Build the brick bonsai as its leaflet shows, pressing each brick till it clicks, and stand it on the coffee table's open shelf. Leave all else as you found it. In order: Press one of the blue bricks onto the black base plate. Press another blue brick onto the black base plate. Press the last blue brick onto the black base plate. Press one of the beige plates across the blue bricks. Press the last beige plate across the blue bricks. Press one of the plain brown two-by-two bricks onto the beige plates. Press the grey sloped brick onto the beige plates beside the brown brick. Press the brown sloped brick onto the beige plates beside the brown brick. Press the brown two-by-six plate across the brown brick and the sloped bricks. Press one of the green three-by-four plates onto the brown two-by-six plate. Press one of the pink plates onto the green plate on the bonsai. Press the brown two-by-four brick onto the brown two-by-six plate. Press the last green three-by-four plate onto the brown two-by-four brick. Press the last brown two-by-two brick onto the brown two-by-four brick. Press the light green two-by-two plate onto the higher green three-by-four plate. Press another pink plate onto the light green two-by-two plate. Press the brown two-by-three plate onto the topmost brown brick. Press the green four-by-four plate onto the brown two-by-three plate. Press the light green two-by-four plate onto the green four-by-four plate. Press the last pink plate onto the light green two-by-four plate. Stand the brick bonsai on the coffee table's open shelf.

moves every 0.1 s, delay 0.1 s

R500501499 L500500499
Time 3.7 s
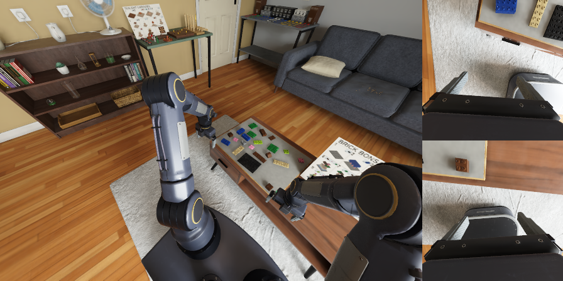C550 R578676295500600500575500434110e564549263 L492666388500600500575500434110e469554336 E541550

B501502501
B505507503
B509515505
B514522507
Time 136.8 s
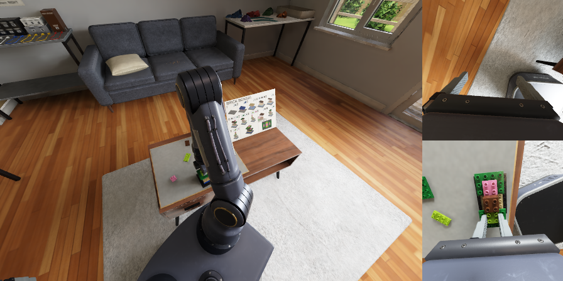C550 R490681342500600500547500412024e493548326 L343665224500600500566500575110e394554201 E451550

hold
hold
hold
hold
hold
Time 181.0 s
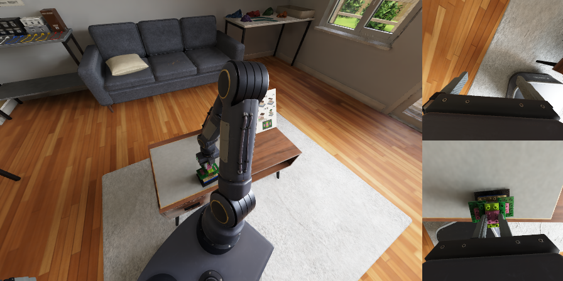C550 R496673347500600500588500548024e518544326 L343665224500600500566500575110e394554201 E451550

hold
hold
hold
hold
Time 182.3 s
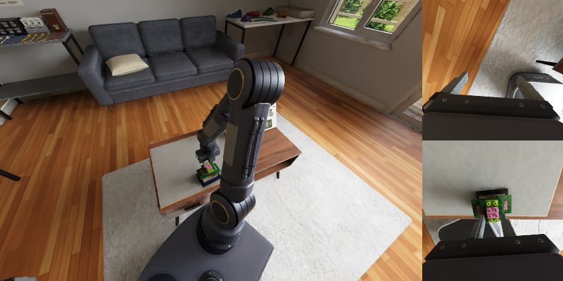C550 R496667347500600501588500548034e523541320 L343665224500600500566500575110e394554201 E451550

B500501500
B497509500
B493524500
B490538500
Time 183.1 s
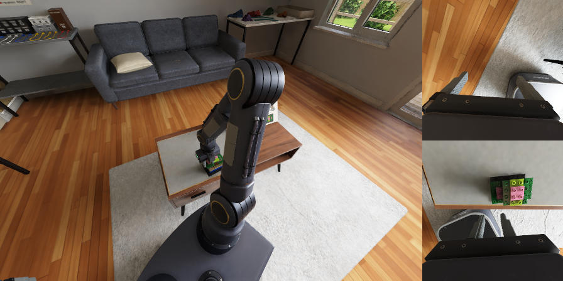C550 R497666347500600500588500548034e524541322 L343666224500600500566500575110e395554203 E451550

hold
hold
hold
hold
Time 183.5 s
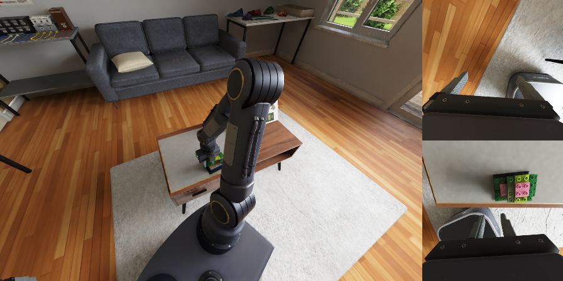C550 R496667347500600500588500548034e522541320 L343665224500600500567500575110e394554201 E451550

R511501500503500502540 L501500500
R521502500507500504540
R526501501513500507540 L501500500
R525501502517500509540
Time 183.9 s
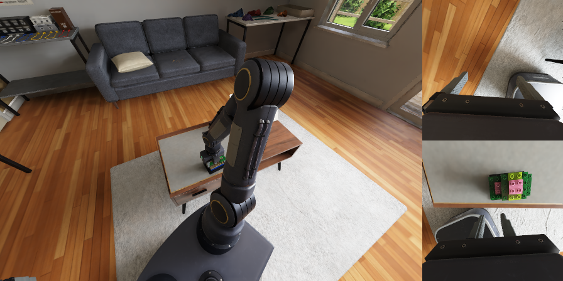C550 R502667347496600507588500548034e526540317 L343665224500600500566500575110e394554201 E451550

R519501501515500508540
R511502500509500505540
R506504500506500504540
R506504499506500503534e498497492
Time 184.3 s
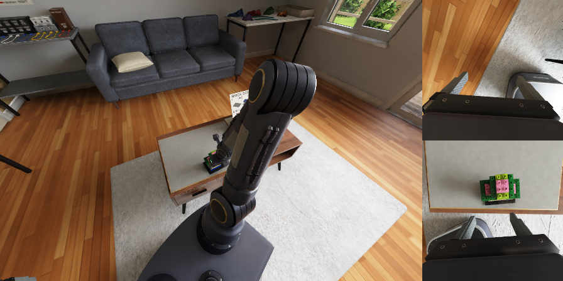C550 R509666348486596525588501548083e532539311 L343665224500600500566500575110e394554201 E451550

R507504500506501503500e495497493
R508503500507500503500e498498494
R511506501508500503500e498500502
R513511503511500505500e484508525
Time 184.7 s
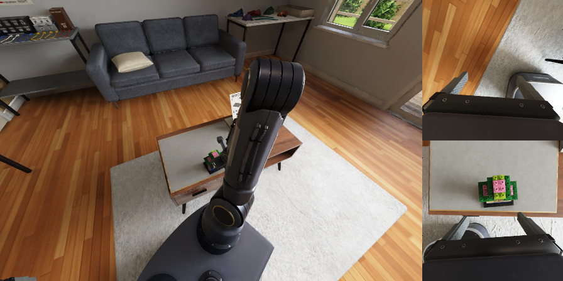C550 R512667347481592534588500548110e528538311 L343665224500600500566500575110e394554201 E451550

R513516504514500507500e476522550
R510519504515500509500e484539567
R504520504516500509500e501556571
R501520503517500509500e521568566
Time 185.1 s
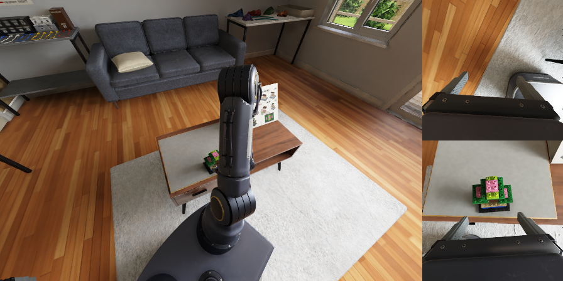C550 R516673349472582551587500549110e518550335 L343665224500600500566500575110e394554201 E451550

R499522503518500510500e541581557
R498524505520500511500e548590544
R497525508519501511500e540585527
R495524510516500509500e531563511
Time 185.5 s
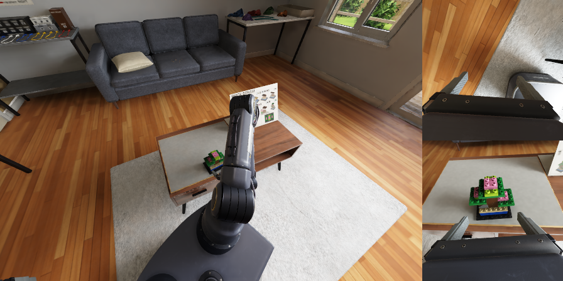C550 R516683350462561569588500548110e531587361 L343665224500600500566500575110e394554201 E451550

R493521512510500506500e522532502
R492517513e508506499
R494511509
hold
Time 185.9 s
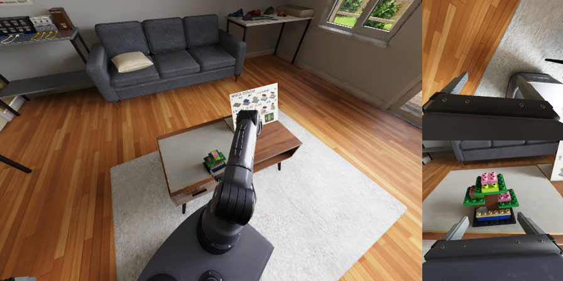C550 R513691356459550576588500548110e541607364 L343665224500600500566500575110e394554201 E451550

hold
hold
R497504507
R493508515500499500500
R491511518
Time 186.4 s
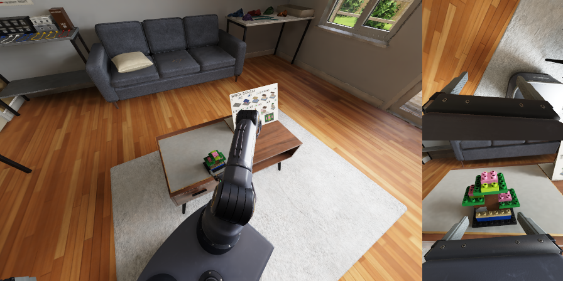C550 R512691357458550576588500548110e540606364 L343665224500600500566500575110e394554201 E451550

R491512517
R492512515
R493509512
R496506508
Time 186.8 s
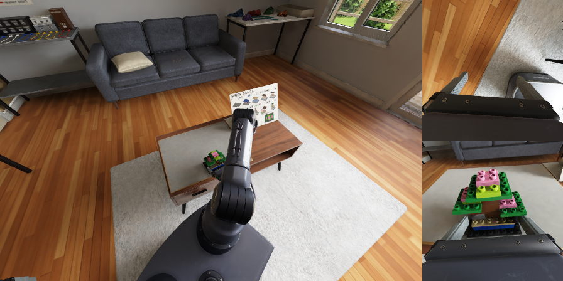C550 R508696364458550576587500549110e535605365 L343665224500600500566500575110e394554201 E451550

R498504504
hold
R500501500
R500501500500500500460
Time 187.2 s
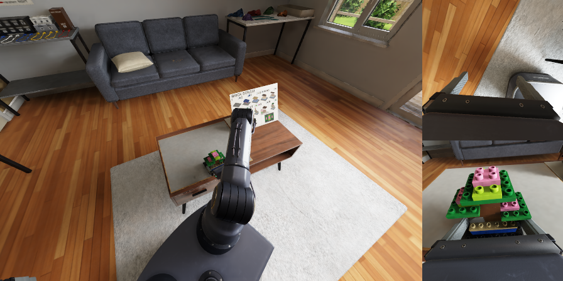C550 R507698367458550576587500549110e534605365 L343665224500600500566500575110e394554201 E451550

R500501500500500500460
R500501500500500500460
R500500500500500500460
R500500499500500500460
R500501499500500500490
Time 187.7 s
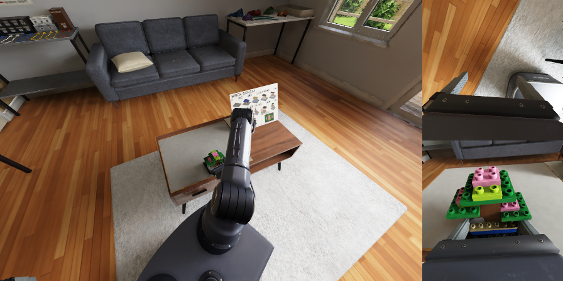C550 R507698367458550576587500549095e534605365 L343665224500600500566500575110e394554201 E451550

R501501500500500500490
R501501500500500500490
hold
hold
hold
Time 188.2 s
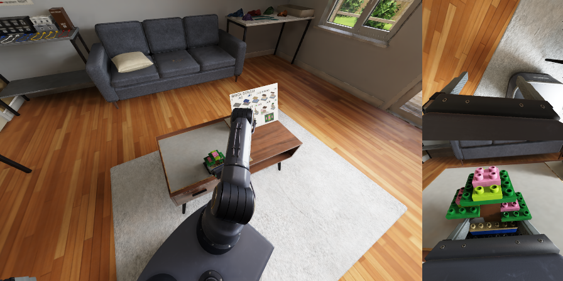C550 R507698367458550576587500549095e534605365 L343665224500600500566500575110e394554201 E451550

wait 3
R500496500
R500490499
R500483499
R500480500
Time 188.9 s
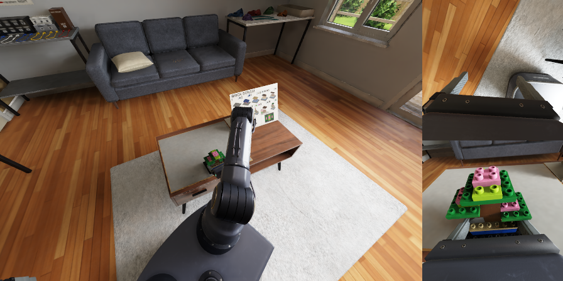C550 R507696367458550575587500548095e534603365 L343665224500600500566500575110e394554201 E451550

R500482500
R500487499
R500494499
hold
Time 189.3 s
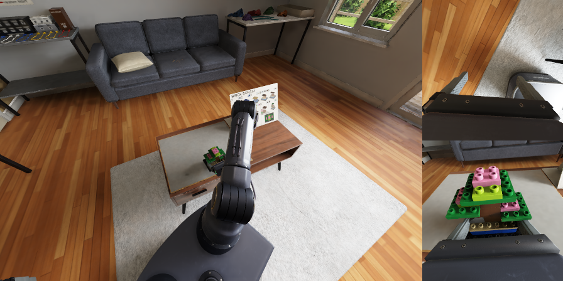C550 R507688367458551575587500548095e534594363 L343665224500600500566500575110e394554201 E451550

hold
R513500507501501500500
R527500514
R541501517500502500500
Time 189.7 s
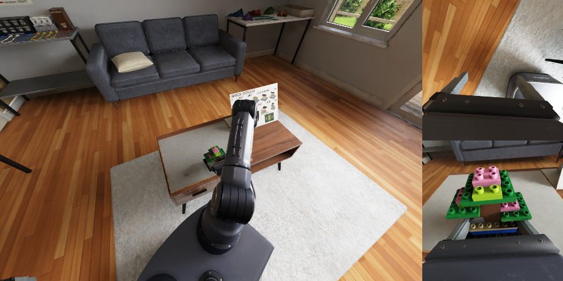C550 R509688368459550576588500548095e535593362 L343665224500600500566500575110e394554201 E451550

R551501517500503500500
R558500510500503500500
R559500499500503500500
R556500485e526500489
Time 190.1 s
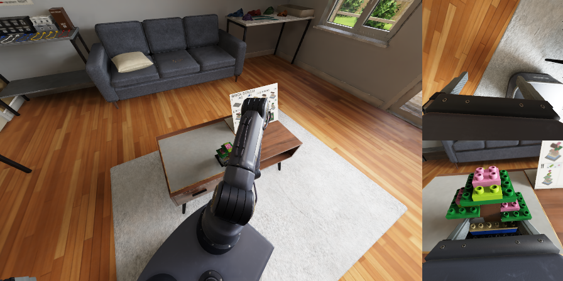C550 R529688374461550577589500545095e544588358 L343665224500600500566500575110e394554201 E451550

R552501472501503500500
R544502460501503500500
R537504453500503500500
R532512451500502500500
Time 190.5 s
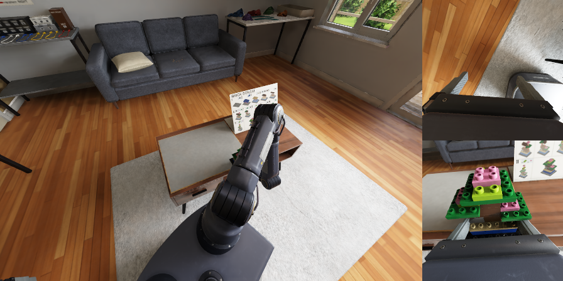C550 R551688364464550579591500542095e557593353 L343665224500600500566500575110e394554201 E451550

R528521454500502500500
R524535462e539536474
R518546473e532538476
R511550484
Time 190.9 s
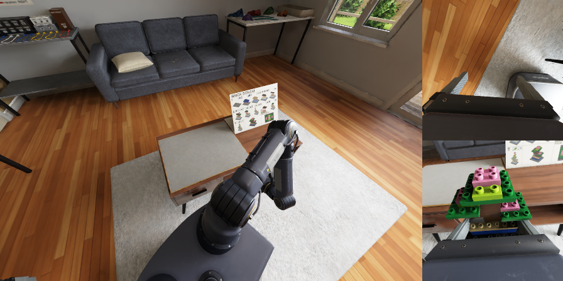C550 R563696344466550580592500539095e574608345 L343665224500600500566500575110e394554201 E451550

R504546493
R501537498
R501526500
R500513500
